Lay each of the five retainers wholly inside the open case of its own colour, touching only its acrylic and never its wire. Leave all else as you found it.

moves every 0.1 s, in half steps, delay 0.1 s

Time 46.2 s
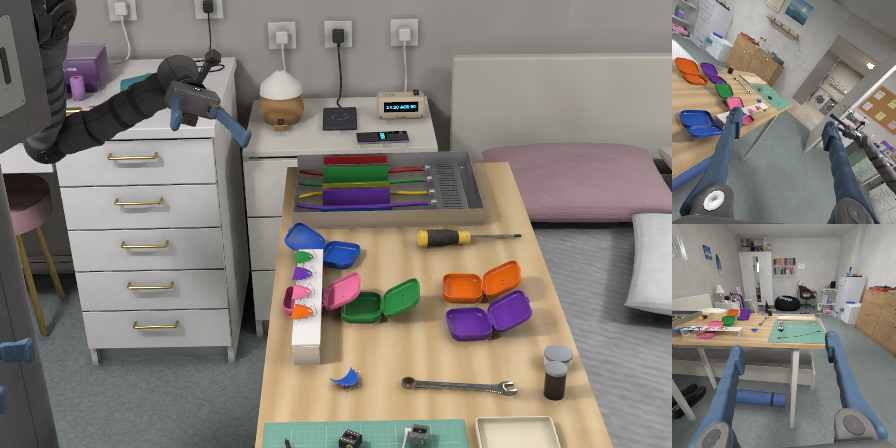C528 R393686501600507505506483402124e264693550 L438670660537507407417458464124e338700726

hold
Le496486527
Le492462567
Le492436605
Le497416623
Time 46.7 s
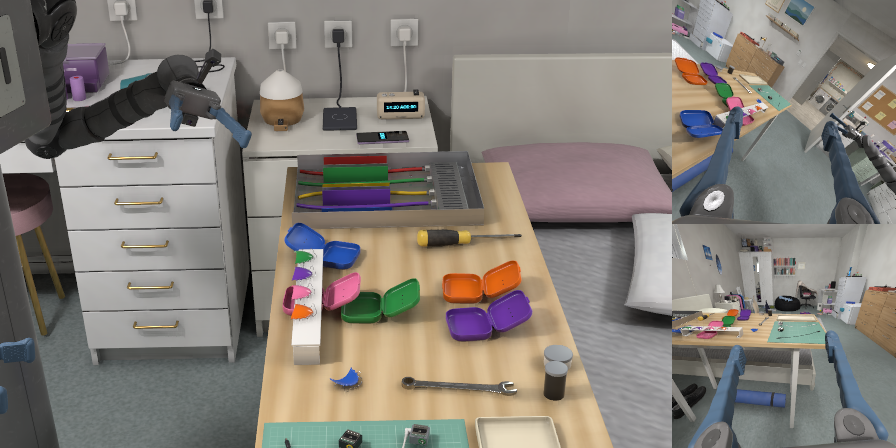C528 R393686501600507505506483402124e264693550 L438670660537507407417458464124e337696734

Le504404626
Le511398621
Le520394611
Le527392602
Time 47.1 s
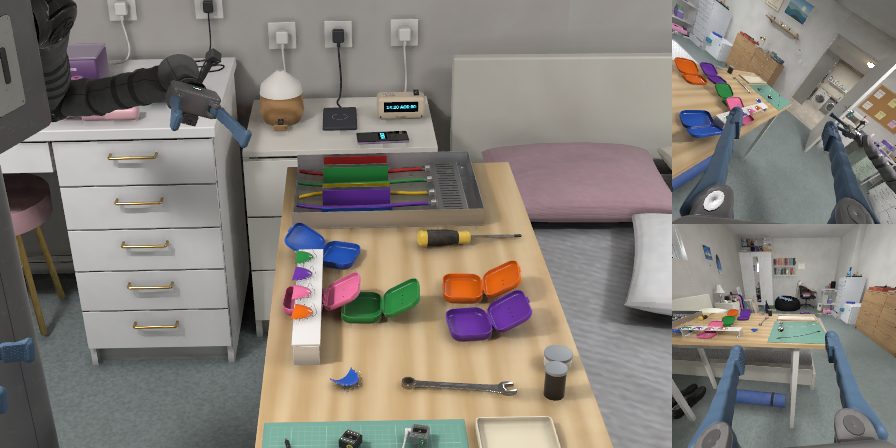C528 R393686501600507505506483402124e264693550 L438670660536507407416458464124e339680753

Le535392590
Le538396578
Le541402566
Le540410555
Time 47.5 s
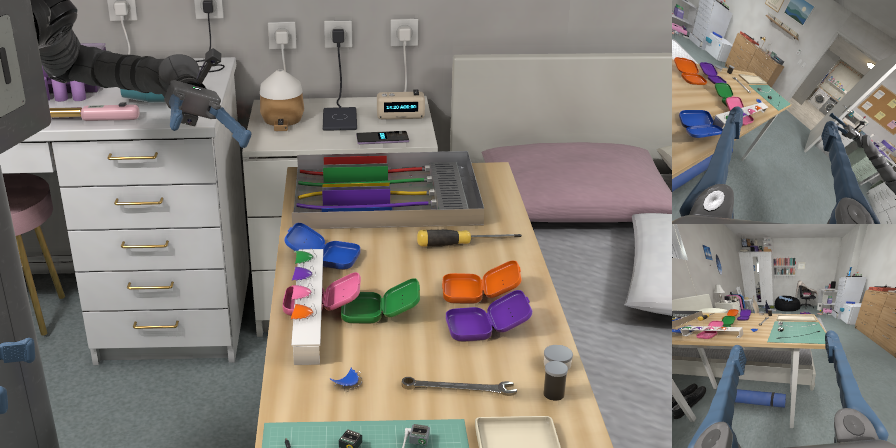C528 R393686501600507505506483402124e264693550 L437670660536507407417458464124e344664767

Le540418546
L507504490502496501460e547432536
L518512471506490501460e561452525
L535524446511482501460e594466516
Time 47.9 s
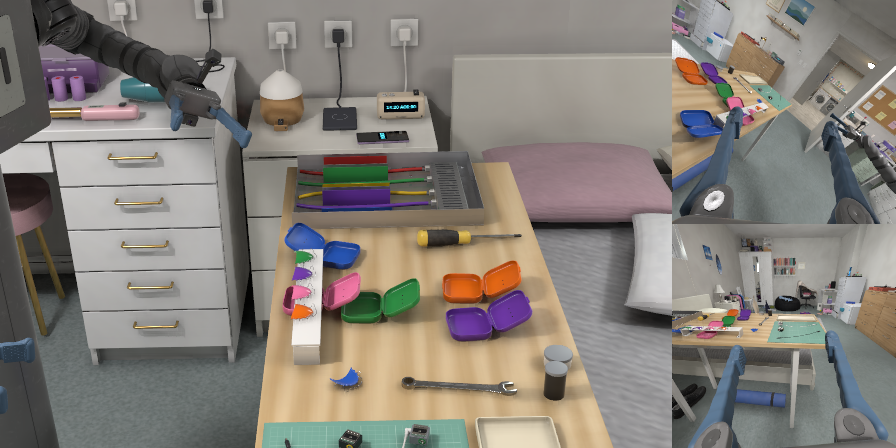C528 R393686501600507505506483402124e264693550 L438670659537508408417458463124e349654772

L552536423515474501500
L559542418517472502460
L555538427517474502460
L546532442515476501466
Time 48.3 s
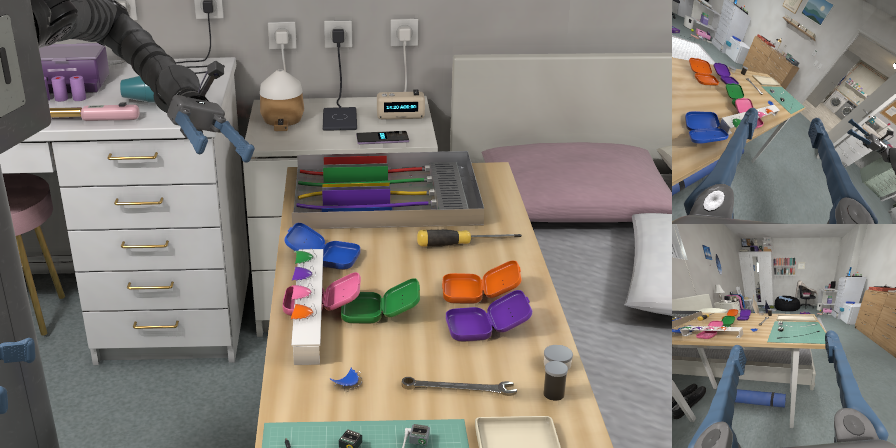C528 R393687501600507505506483402124e264693550 L447676646549515414423461449066e374649773

L541528451513478500500e610502469
L539528450513480500500e588532460
L538526443515478501500e570572443
L536526433516478503500e554608424
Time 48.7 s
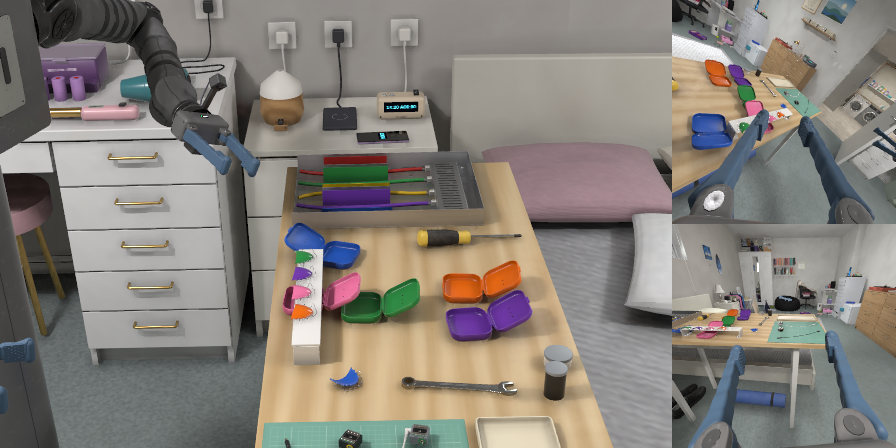C528 R393686501600507505506483402124e264693550 L453680638559520422430465438048e389653767

L534526421519476502500e547638398
L532528406521472503500e547662361
L536530393525468503500e545672322
L544534386525464503500e540664291
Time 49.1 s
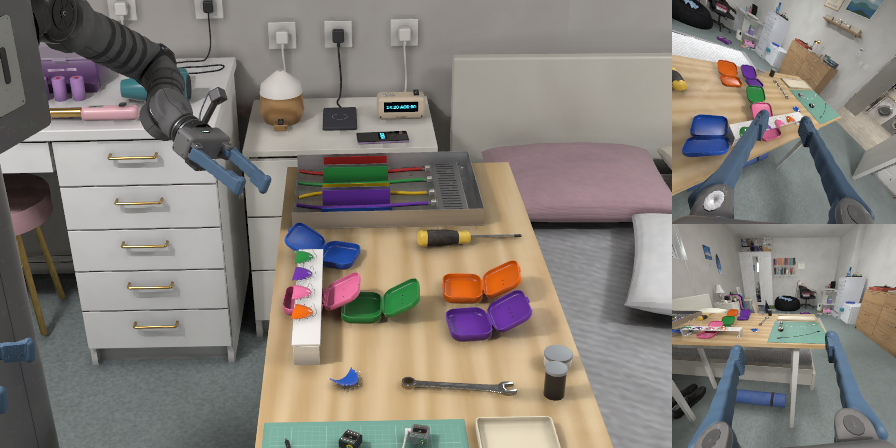C528 R393686501600507505506483402124e264693550 L459684625570528434441471425048e396677749

L551540385527462504500
L557544385525462503500
L559546386525462503500
L560548389525462503500
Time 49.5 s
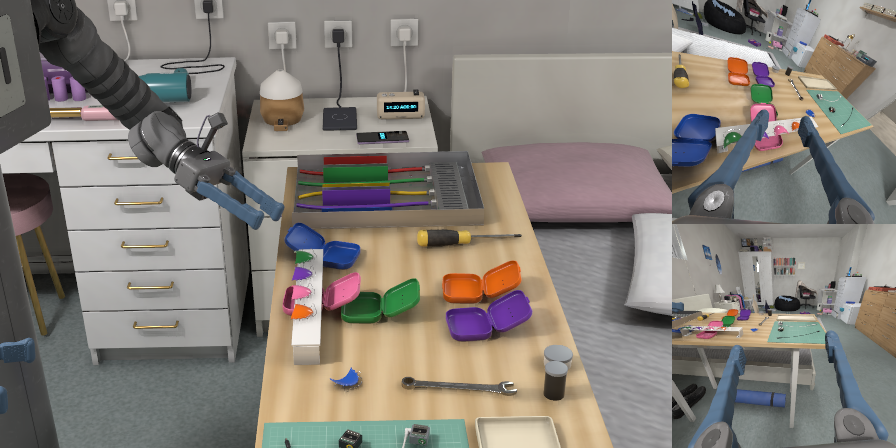C528 R393686501600507505506483402124e264693550 L467690610580536451455480413048e400693723

L561550392525460503500
L560554393526460501500
L557556401524462500500
L547552416520468501500
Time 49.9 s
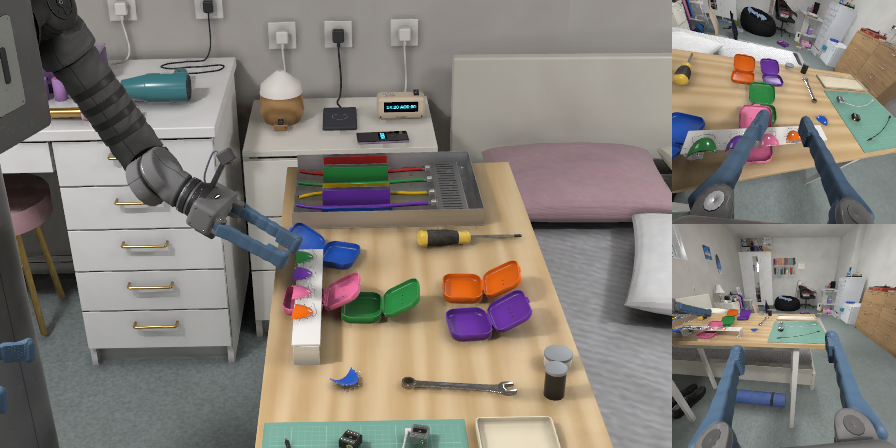C528 R393686501600507505506483402124e264693550 L476698592587542474474492404048e401701689

L536544435513476500500
L525536457
L517526475
L510518489502498501500
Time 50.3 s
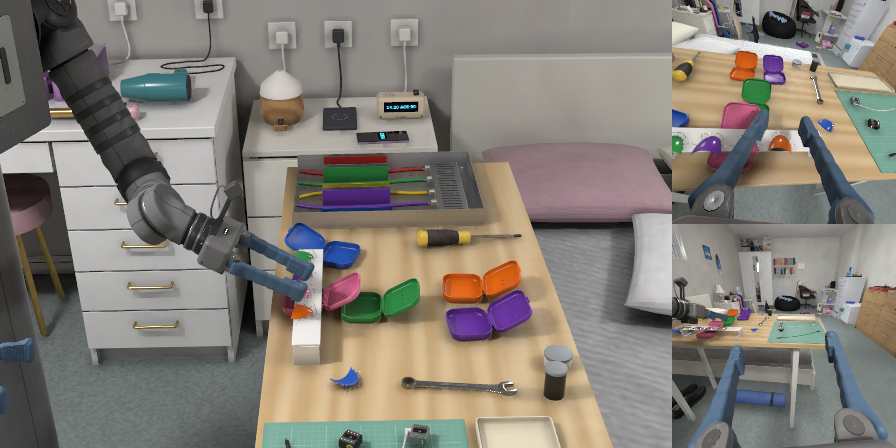C528 R393687501600507505506483402124e264692550 L482705581589543488487500401048e401698666

hold
hold
hold
hold
hold
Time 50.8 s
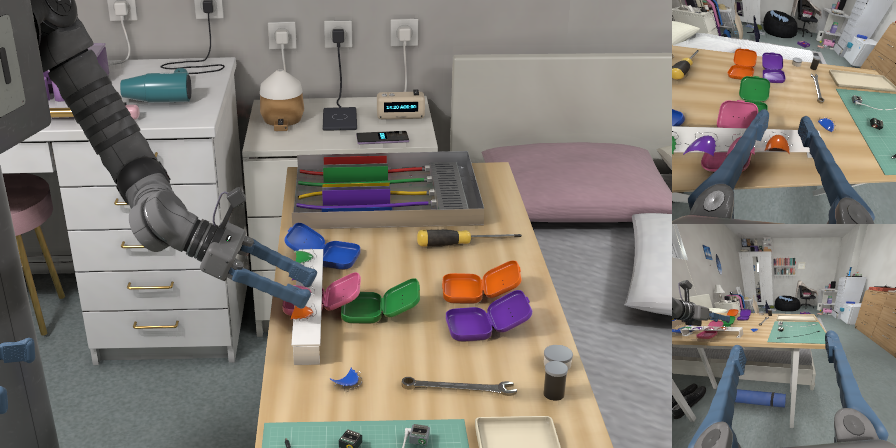C528 R393686501600507505506483402124e264693550 L483706581589544488487500401048e401697666

hold
L498506504500500500462
L497512505
L497520505
L498524504
L499526502
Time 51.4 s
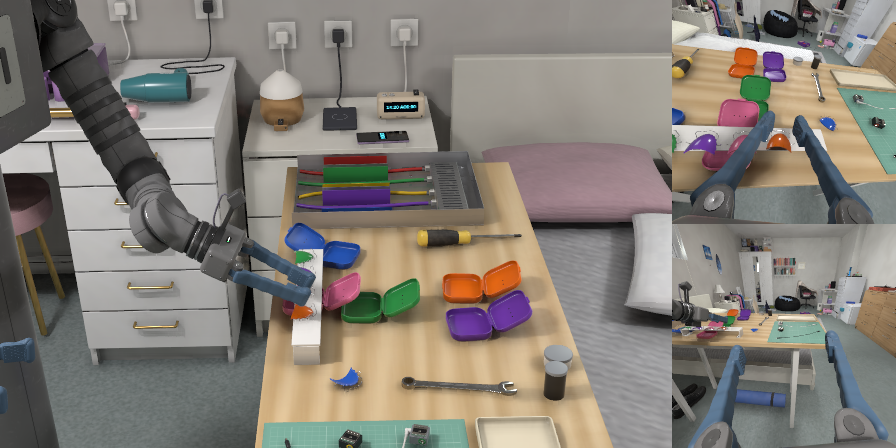C528 R393686501600507505506483402124e264693550 L482708581589544488487500401010e401698667

L499526502
L499524502
L498524499
L494518499
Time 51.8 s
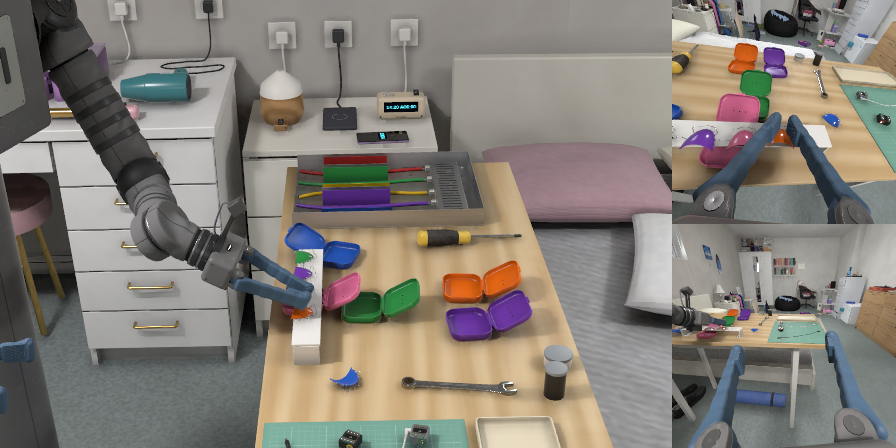C528 R393686501600507505506483402124e264693550 L482712582589544488487500401010e400698668

L488510497
L484506497
L481506498
L486506498
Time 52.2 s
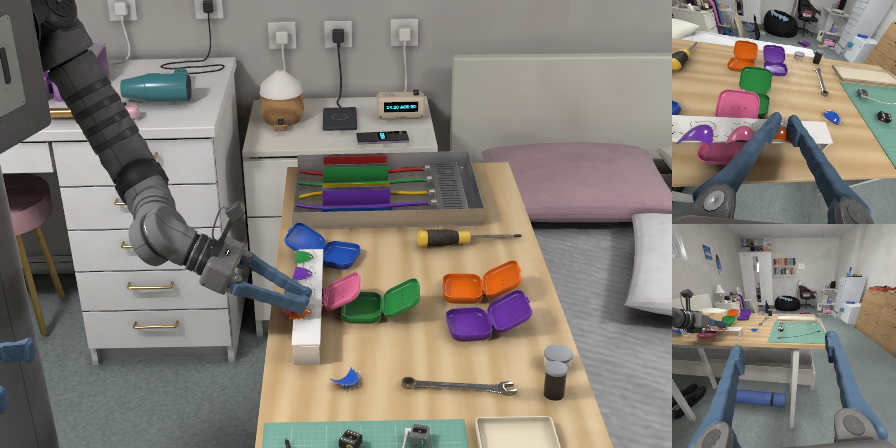C528 R393686501600507505506483402124e264693550 L481713581589543488487500401010e399699668

L490504497
L495496497
L496490498
L498488499
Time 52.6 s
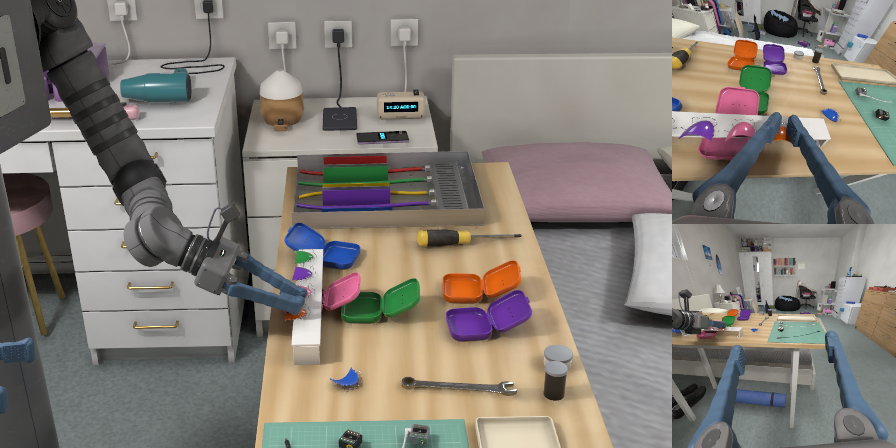C528 R393686501600507505506483402124e264693550 L480713581589543488487500401010e399699668

hold
hold
hold
hold
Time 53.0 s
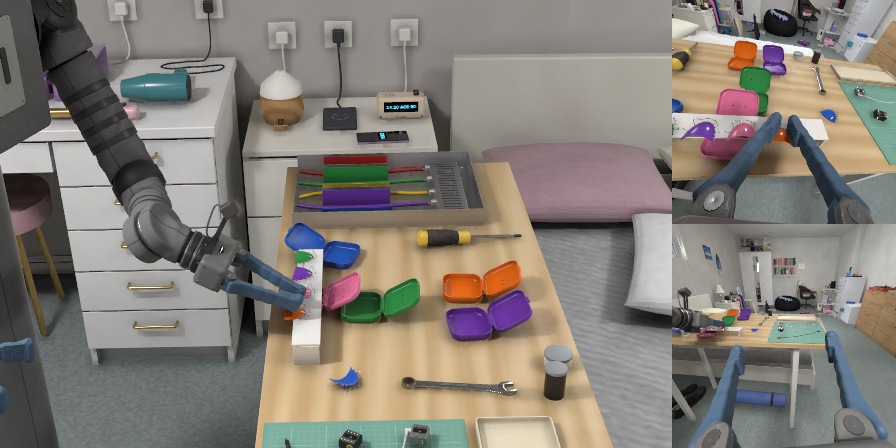C528 R393686501600507505506483402124e264693550 L479711581589544488487500401010e399699667

L488496503498496490514
L473496505498492481500
L460500505498486472500
L454504504499484466500
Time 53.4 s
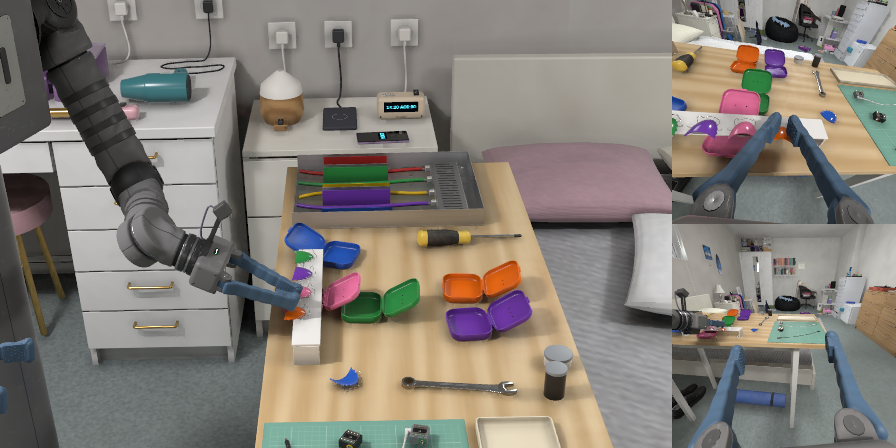C528 R393686501600507505506483402124e264693550 L477711581592539490489500401010e397700667

L459510502497484465500
L468518502498486468500
L483520503498488477500
L497520501499492484500
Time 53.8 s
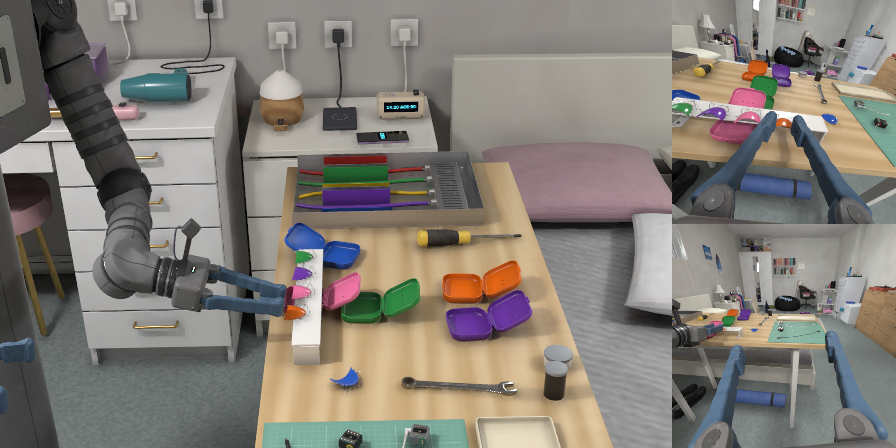C528 R393686501600507505506483402124e264693550 L471713582597522498498500400024e392702665

L505514498
L510508498
L511502496
L511500496
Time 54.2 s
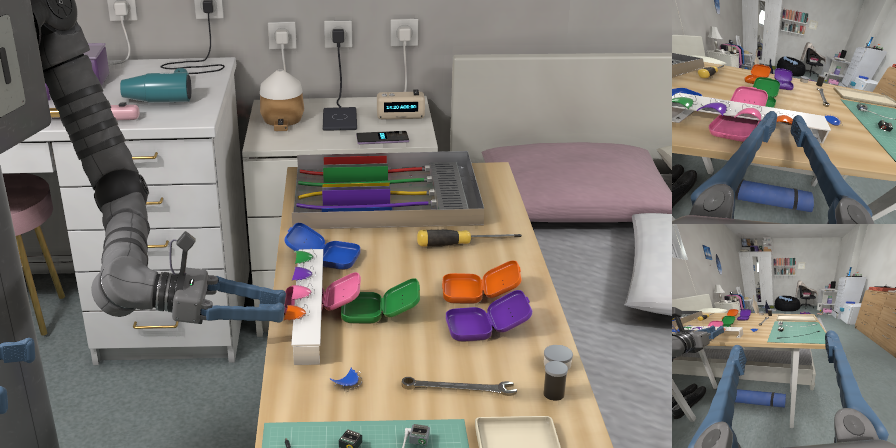C528 R393686501600507505506483402124e264692550 L472715582599517500500500400024e390702663

L508500497
L507500499
hold
hold
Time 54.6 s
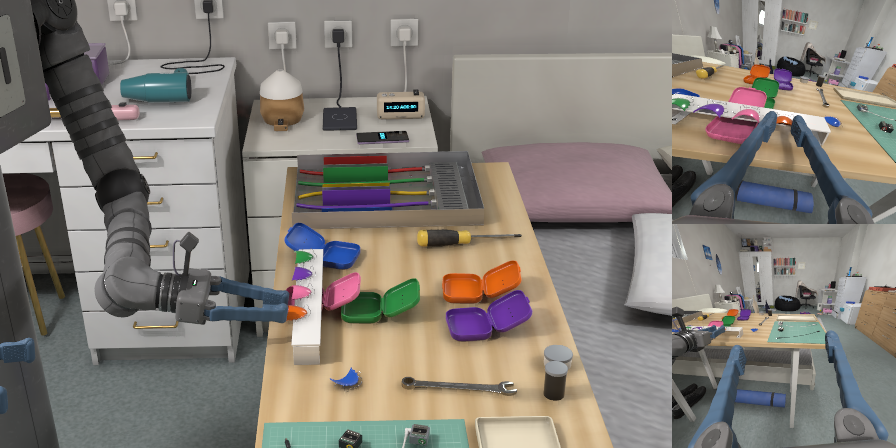C528 R393686501600507505506483402124e264693550 L473715581598517500500500400024e391701663

hold
hold
hold
L497498501499500511524
L494494499500500522500
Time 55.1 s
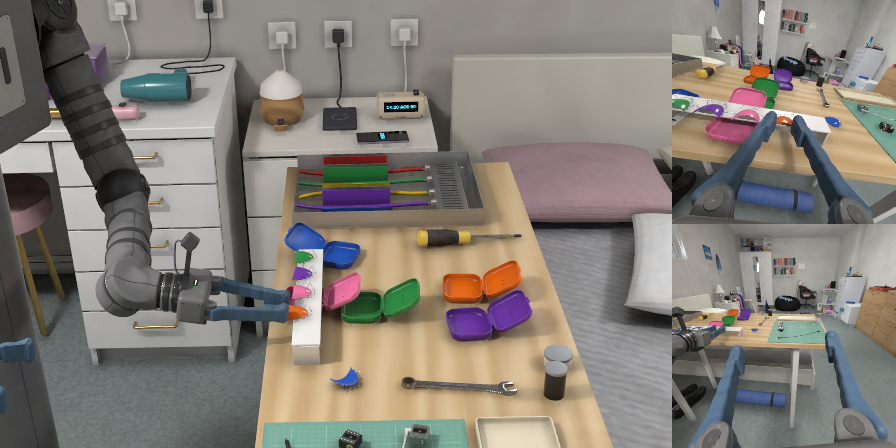C528 R393686501600507505506483402124e264693550 L473715581598517500500500400024e391701663

L492490498501500531500
L492488498500500533500
L492490498500500529500
L494492499500500524500
